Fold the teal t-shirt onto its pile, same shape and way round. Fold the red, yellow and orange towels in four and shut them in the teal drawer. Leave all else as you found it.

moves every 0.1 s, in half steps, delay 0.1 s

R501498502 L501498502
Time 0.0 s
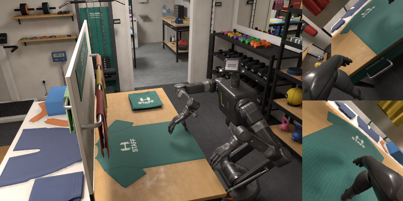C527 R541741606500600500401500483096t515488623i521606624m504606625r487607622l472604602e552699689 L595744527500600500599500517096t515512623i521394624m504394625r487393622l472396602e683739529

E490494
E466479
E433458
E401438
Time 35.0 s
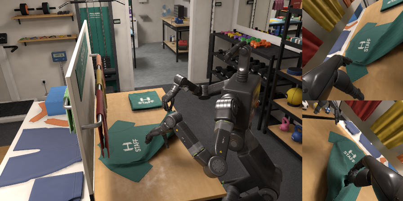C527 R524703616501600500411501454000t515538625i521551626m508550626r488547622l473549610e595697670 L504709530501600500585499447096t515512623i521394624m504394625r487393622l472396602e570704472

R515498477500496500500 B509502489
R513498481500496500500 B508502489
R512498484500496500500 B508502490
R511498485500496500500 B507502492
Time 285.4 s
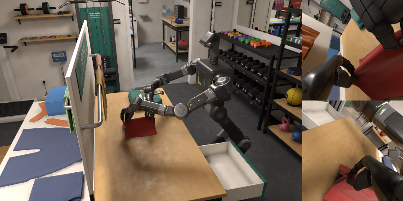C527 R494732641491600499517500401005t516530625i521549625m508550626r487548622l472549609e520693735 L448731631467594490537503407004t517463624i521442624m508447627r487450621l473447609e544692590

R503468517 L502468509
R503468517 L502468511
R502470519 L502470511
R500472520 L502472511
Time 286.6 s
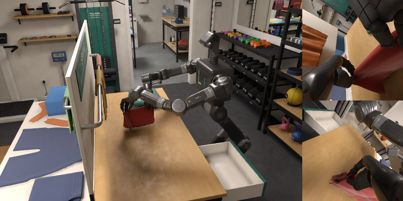C527 R493717656492600497526499403005t517530625i521549625m508550626r487548622l472549609e521686746 L448717642468594487545503411004t516463624i521442624m509447627r487450621l473447609e541686592

R498482547502490500500 L504482531502488500500
R498484547502490500500 L503484533500488500500
R500486547500490500500e510484531 L503486535500490500500
R500488549500492498500 L503486535500490500500e490482518
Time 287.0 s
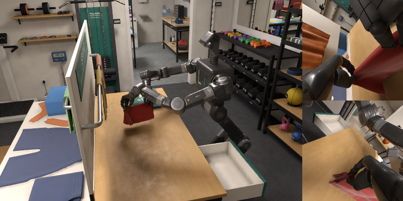C527 R491713666491600497532500405005t517530625i521549625m508550626r487548622l472549609e523684752 L448714649469594485552503415004t516463624i521442624m509447627r487450621l473447609e539685596

R498488549500492498500 L503488533500490500500e489476512
R498490547500492500500 L504490531500490500500e489474512
R501492545502492500500 L504492531500492500500e493474513
R501494543502494500500 L504492531500492500500e491470514
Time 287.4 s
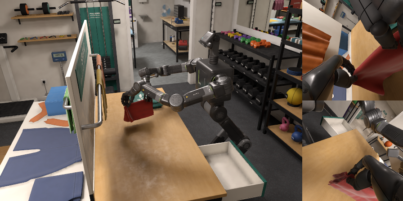C527 R491712677492600496538499407005t518530625i521549625m508550626r487548622l472549609e525682759 L449712657471594482558503419004t516463624i521442624m509447627r487450621l473447609e537681599

R500494541500494500500 L502494527500492500500m496514493e492476517
R498496538500494500500 L503494525500494500500e496484518
R499496535500494500500t502540482 L503494523500494502500t504465483e496486518
R502496531502496500500 L502496519500494502500i500514494m503514493l500501500e497486516
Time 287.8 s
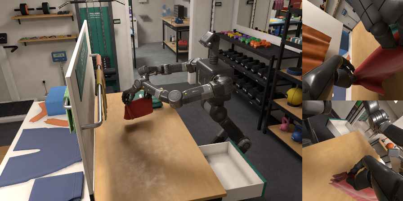C527 R490711685492600496542499409005t518530625i521549625m508549626r487548622l472549609e528680764 L449711663471594481562503422003t515462624i520442624m501448626r487450621l473447609e536677603

R502496519 L502498509e496490511
Lt504465482i500515494r500501500
R502498498500498498500 Ll500501500
hold
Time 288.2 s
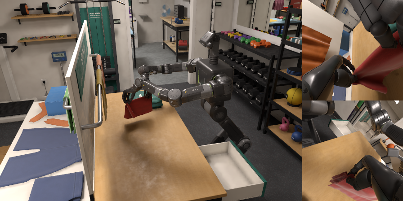C527 R490711689492600496543500410005t518530625i521549625m508549626r487548622l472549609e530680766 L449711666471594480564503423002t516462624i521441624m501448626r487451621l473448609e535675604

R503496496500500500500
L501498496
hold
R504498499
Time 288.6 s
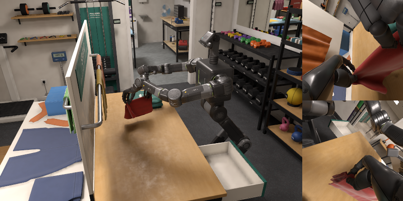C527 R490711689492600496544499410005t518530625i521549625m508550626r487548622l472549609e529680766 L449711666471594480564503423002t516462624i522441624m501448626r487451621l472449609e535675604

hold
hold
B500500504
B499500510
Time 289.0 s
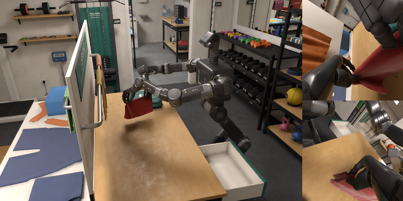C527 R490711689492600496544499410005t518530625i521549625m508550626r487548622l472549609e530680766 L449711665471594480564503423002t516462624i522441624m501448626r487451621l472449609e535675604

B499499518
B499499527
B498499535
B497498541
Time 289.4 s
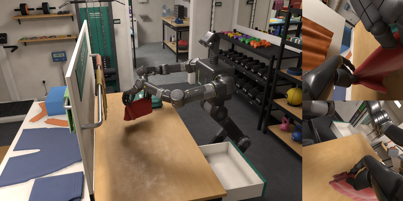C527 R489711681493600495550499413005t519530625i521549625m508549626r487548622l472549609e524680762 L450711656473594478569503427002t516462624i522441624m501448626r487451621l472449609e539675601

B497498548
B497498556
B497498560
B496497565
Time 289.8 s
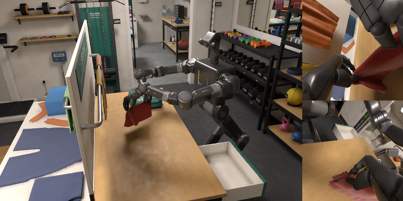C527 R489711664493600494563499422005t519530625i521549625m508549626r487548622l472549609e512680750 L454711632476594474579503439002t516462624i522441624m501448626r487451621l472449609e550675593

B496497571
B496497575
B496497577
B496497579
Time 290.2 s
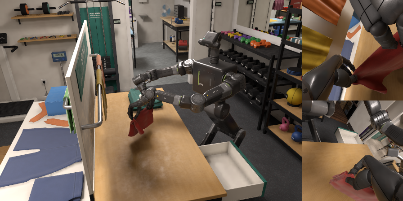C527 R493711639495600493578499438004t521530625i521550625m508549626r487548622l472549609e497680729 L466711601483594470591503458002t515462624i522441624m501448626r487451621l472449609e568675584

Ri498478489 B496497582
B495496582
B495496581
Rt498539482 B495497581
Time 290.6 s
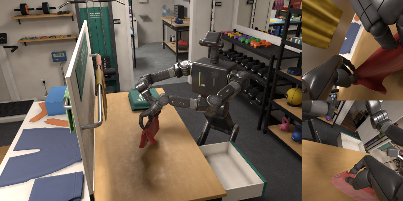C527 R504711613497600492591499459004t522531625i521550625m508548626r487548622l472549609e486680702 L488711570491594467598503481002t515462624i522441624m501448626r487451621l472449609e590675578

B496497579
B496497577
R503498501 B496497573
B496497568
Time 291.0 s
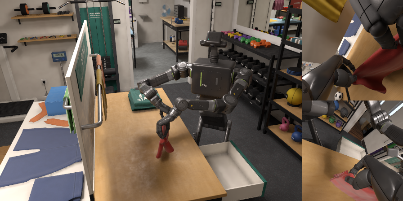C527 R521711592499600491598499482003t524531625i521550625m508547626r487548622l472549609e482680673 L515711546499594465600503506002t515462624i522441624m501448626r487451621l472449609e613675579

B497497564
B497498557
B497498552
B497498546
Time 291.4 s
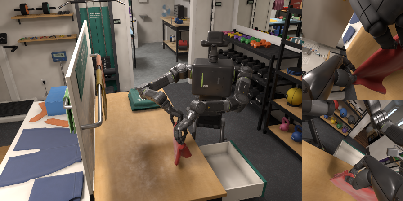C527 R537711578501600491600499501003t525531625i521550625m507547625r487548622l472549609e484680650 L540711532505594466597503524002t514462624i522441624m501448626r487451621l472449609e631675583

B498499538
B498499531
B499499523
B499499515
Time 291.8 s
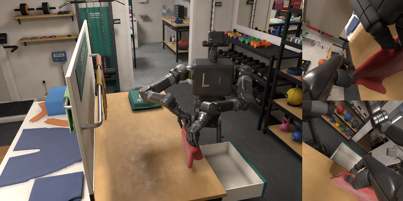C527 R548711572502600491599499512002t526531625i521550625m507546625r487547622l472549609e487680636 L556711526509594467594503535002t514462624i522441624m501448626r487451621l472449609e642675587

B499500507
hold
hold
hold
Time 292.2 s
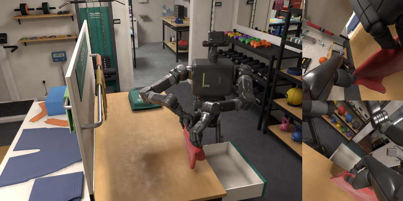C527 R550711571502600491599499514002t526531625i521550625m507546625r487547622l472549609e488680633 L559711526510594467593503537002t514462624i522441624m501448626r487451621l472449609e644675589

R502498502 L502498502500500500500
hold
hold
hold
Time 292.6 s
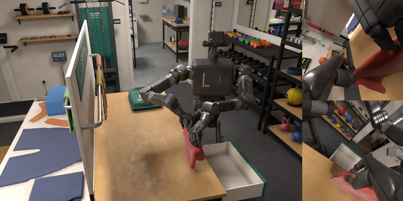C527 R550711571502600491599499514002t526531625i521550625m507546625r487547622l472549609e488680633 L559711526510594467593503537002t514462624i522441624m501448626r487451621l472449609e644675589

hold
E499504
E499517
E500529
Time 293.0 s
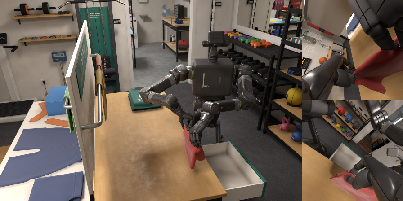C527 R550711571502600491599499514002t526531625i521550625m507546625r487547622l472549609e488680633 L559711526510594467593503537002t514462624i522441624m501448626r487451621l472449609e644675589

E500529
hold
hold
hold
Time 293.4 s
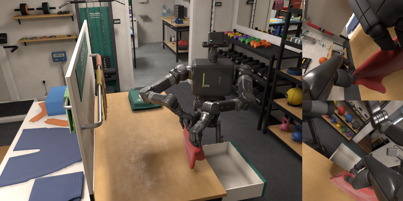C527 R550711571502600491599499514002t526531625i521550625m507546625r487547622l472549609e488680633 L559711526510594467593503537002t514462624i522441624m501448626r487451621l472449609e644675589

hold
hold
hold
hold
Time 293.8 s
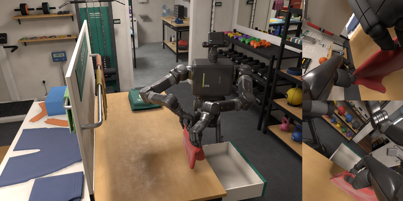C527 R550711571502600491599499514002t526531625i521550625m507546625r487547622l472549609e488680633 L559711526510594467593503537002t514462624i522441624m501448626r487451621l472449609e644675589

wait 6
R508504503 L510504499
R514512502 L516512500e514500497
R518516502 L522518500e520500496
R520518502 L524518499500498500500e520500496
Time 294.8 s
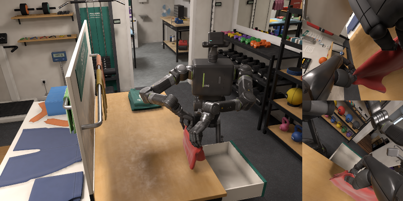C527 R551712571502600491599499514002t526531625i521550625m507546625r487547622l472549609e489680633 L560712526510594467593503537002t514462624i522441624m501448626r487451621l472449609e645675588

R523520504 L524520499e522500496
R525522505500498500500 L524524501e522504496
R525522505 L526524501500498500500
R527524505 L528524501
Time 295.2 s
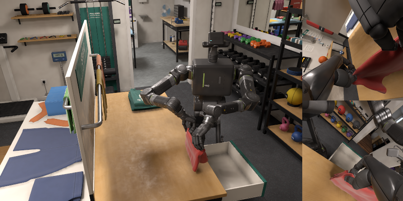C527 R555717571502600491599499515002t526531625i521550625m507546625r487547622l472549609e490683632 L564717526510594467593503537002t514462624i522441624m501448626r487451621l472449609e650675587

R529526505500500502500 L530526503
R529526507 L532528503500498500500
R531526509 L535530504502498498500
R533528510 L535528506
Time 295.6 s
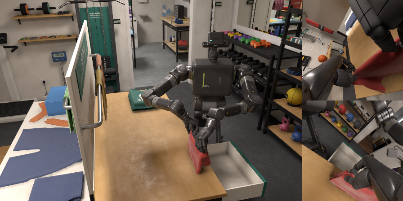C527 R560722572501600491599500515002t526531625i521550625m507546625r487547622l472549609e492685631 L569722527510594467592504538002t514462624i522441624m501448626r487451621l472449609e655679588

R535528510 L537528506502500496500
R537528510 L539528506500500496500
R539528510 L541528508500500496500
R540528512 L541530508502500496500
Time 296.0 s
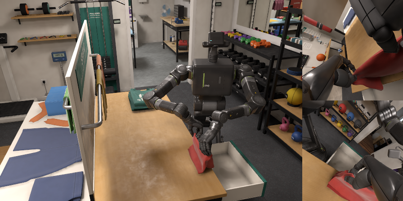C527 R566728573501600491599500516002t526531625i521550625m507546625r487547622l472549609e495689630 L575728528512594468592501538002t514462624i522441624m501448626r487451621l472449609e661682588

R542528514 L541530508501498494500
R541530512 L543530507501498494500
R541530512 L543530509502500496500
R541530512 L545532507502500496500
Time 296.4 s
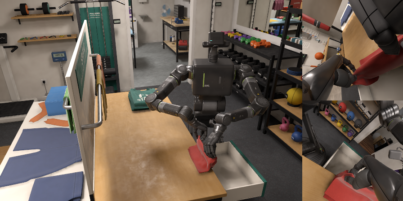C527 R574735575501600491599500516002t526531625i521550625m507546625r487547622l472549609e498693628 L583734530515594468592498539002t514462624i522441624m501448626r487451621l472449609e667686589

R540530512 L543532507502500496500
R540530512m498491495 L541532508501500494500
R538532512 L539530508501500494500
R538532512500500498500 L539532508501500494500e523506506
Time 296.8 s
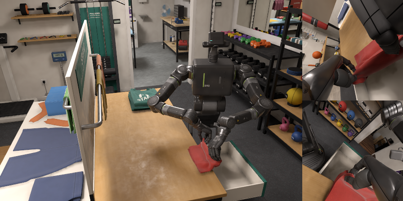C527 R582741577501600491599500516002t526531625i521550625m506546625r487547622l472549609e502697627 L591741532518593469592495538002t514462624i522441624m501448626r487451621l472449609e674689591

R535532510 L537534506501500494500e521504506
R535532510 L535532506501500494500
R533530510 L535532506501498494500
R531530511502500498500 L535530506501500494500
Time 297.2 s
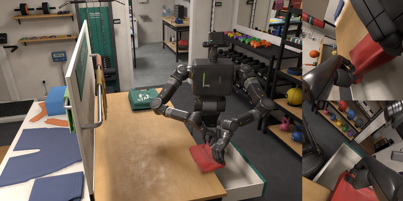C527 R589748578502600491599499516001t525532625i521550625m503545624r487547622l472549609e507701626 L598748533521593470592491538002t514462624i522441624m501448626r487451621l472449609e678690592

R531530509 L533530506501500494500
R529528509e518512496 L531530507501500494500
R527526509500502498500e516510496 L529528505501500494500
R525526509 L527526505499500494500
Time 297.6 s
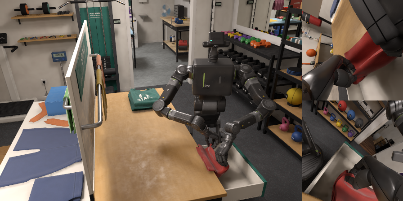C527 R595755580503600492599498516000t525532625i521550625m503545624r487547622l472549609e511704626 L604755535525592471591487538002t514462624i522441624m501448626r487451621l472449609e681692594

R525526509 L527524505499500494500
R523522508 L525522503501500494500
R521520508 L523520504
R519520508 L521520504502498496500
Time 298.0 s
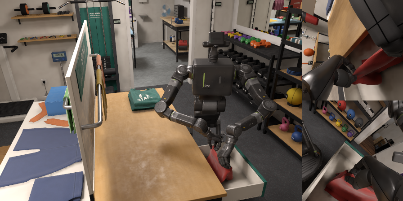C527 R600760581504600492599497515000t525532625i521550625m503545624r487547622l472549609e514707625 L609760536529591471591484538002t515462624i522441624m501448626r487451621l472449609e683694595

R519518508500500498500 L519518504
R515516506 L516516502500500496500
R509510505 L512510501
hold
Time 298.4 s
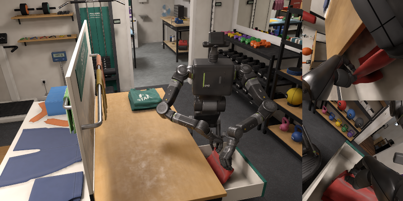C527 R603764582505600492599497516000t525532625i521550626m503545624r487547622l472549609e517709626 L612764536530591472591481538002t515462624i522441624m501448626r487451621l472449609e684695596

hold
hold
hold
R500486502 L502484500500502502500
R498472502 L502472498500506504500
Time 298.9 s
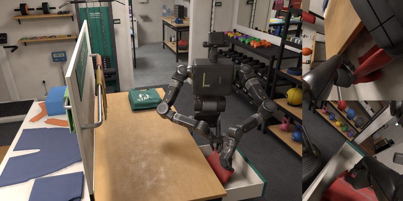C527 R603764582505600492599497516000t525532625i521550626m503545624r487547622l472549609e517709626 L612764537531591472591481538002t515462624i522441624m501448626r487451621l472449609e684695596

R496462500500500502500 L500462498500508504500
R494460503 L498460498501508506500
R492458501500502502500 L496456496499510506500
R490454501500502502500 L496452496499512506500
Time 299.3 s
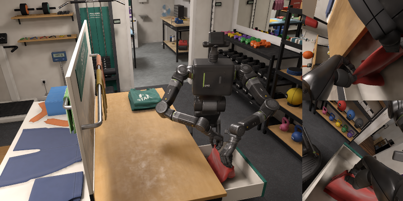C527 R602757581504600492599497516000t525532625i521550626m503545624r487547622l472549609e516707624 L611757536525592471593485533002t515461624i522441624m501448626r487451621l473449609e687693596

R488450501500500502500 L492450497501512508500i498516494
R488448501500500502500 L492448497501512508500
R486446500500500502500 L489444495499512510500e511472491
R484446500500500504500 L487444495499512510500
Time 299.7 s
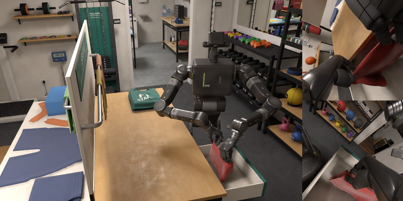C527 R599747581503600492599499515000t525532625i521550625m503545624r487547622l472549609e513703623 L609747536517593468597491524002t515461624i521440625m501448626r487451621l473449609e689689595

R482440500 L485440494499510508500
R480436498 L483436494499506506500
R476434499 L479432494499502506500
R474432499 L475430495499500506500m504514494
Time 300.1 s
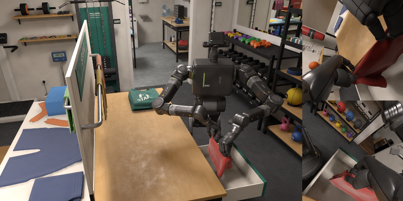C527 R595735580501600491599500516000t525532625i521550625m503545624r487547622l472549609e509697621 L605735534510594467598497519002t515461624i521440625m501448626r487451621l473449609e690684593

R470432497 L471432493499500506500
R465436496 L469434491499500506500
R463446494 L467446492499500506500i499518493m504514493
R459454494e476468503 L461454490499500506500l500501500
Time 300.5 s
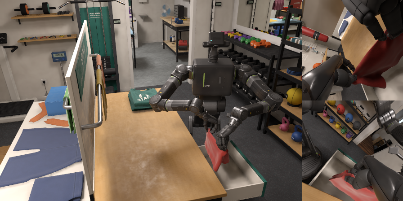C527 R588722578501600491599500516000t525532625i521550625m503545624r487547622l472549609e505691621 L598722533505594467598501518002t515461624i521440625m501448627r487451621l473449609e687679590

R453464493500500504500 L455464489497500508500
R445470490 L446468488497500508500r500501500
R438472489498502504500 L440472486497500508500
R434476489499502506500 L436474485497498510500
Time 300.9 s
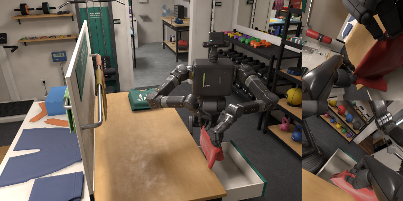C527 R578715576500600491599502516000t525532625i521550625m503545624r487547622l472549609e500686622 L587715531500594465598507518001t515461624i522440625m501449627r487452621l472450609e680677588

R432478487 L434480485497500510500e443490492
R430482485501500506500 L434482483497500508500
R432488487499500506500 L436486483497500508500
R432492489 L436490485497500510500
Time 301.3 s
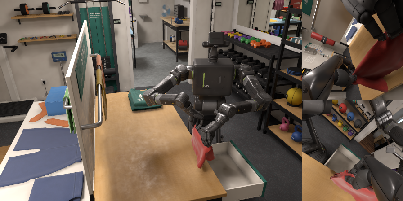C527 R563711572496599490599505516000t525532625i521550625m503545624r487547622l472549609e494682626 L572711527494593464597513518001t515460624i522440625m501448627r487452621l472450609e668675586

R436494489500500504500 L440496486497500510500
R440496488501500506500 L444498486497500508500
R447498490499502506500 L448498487497498508500
R447498490499502506500 L450498487497498508500e444490506
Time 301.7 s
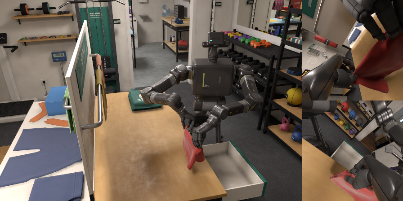C527 R550711569494599490598508516000t525532625i521550625m503545624r487547622l472549609e491680630 L559711524488592463596520518001t515460624i522440625m501448627r487452621l472450609e655675587

R449500491 L453500489497500508500e446482506
R451500491500500504500 L455500489497500506500e443480510
R453500491499500506500 L457502489497500506500e441484514
R457502493 L460502488497500506500e437488517
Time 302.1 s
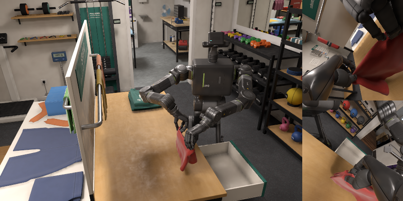C527 R538711567491599489598510516000t525532625i521550625m503544624r487547622l472549609e488678632 L548711522484591462595525518001t515460624i522440625m501448627r487452621l472450609e643672588

R461504494 L465504490497500506500e438490521
R465504494500502504500 L467502492499498506500
R467504494 L471504493499498506500
R471504495498500504500 L477506494498500504500
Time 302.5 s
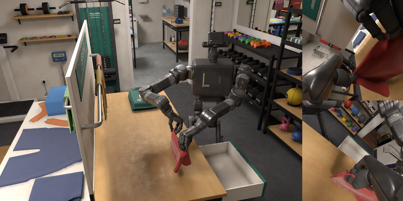C527 R530713565489599489598512515000t525532625i521550625m503544624r487547622l472549609e487677633 L539712520480590461594529518001t515460624i522440625m501448627r487452621l472450609e630670593

R482500498 L490502497498500502500
hold
R502498502500502502500 L506496501
hold
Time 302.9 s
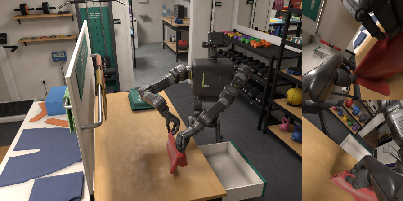C527 R526713564489599488598513516000t525532625i521550625m503544624r487547622l472549609e487677634 L536713519479589461594530518001t515460624i522440625m501448627r487452621l472450609e620668598

hold
L506496501
hold
hold
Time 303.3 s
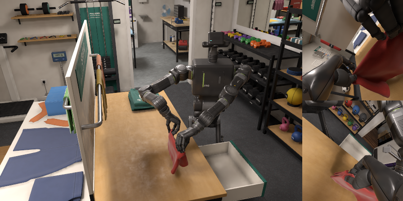C527 R527713564488599488598513515000t525532625i521550625m503544624r487547622l472549609e487677634 L536713519479589461594530518001t515460624i522440625m501448627r487452621l472450609e619668599

hold
hold
hold
hold
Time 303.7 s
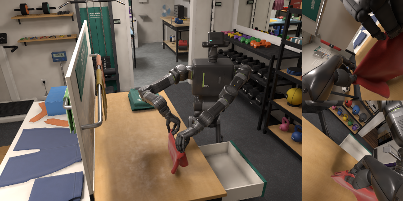C527 R527713564488599488598513515000t525532625i521550625m503544624r487547622l472549609e487677634 L536713519479589461594530518001t515460624i522440625m501448627r487452621l472450609e619668599

hold
hold
hold
hold
